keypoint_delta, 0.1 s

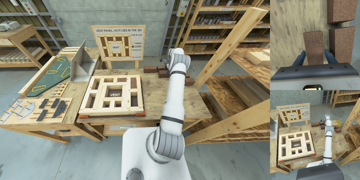R 340 656 764, 0 100 0, -3 0 100, 67. Base. Head -2 52. Camera 718, 0 79 62, 100 0 0

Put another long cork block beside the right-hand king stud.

R500499499499501523501501479 B500500500 E500499
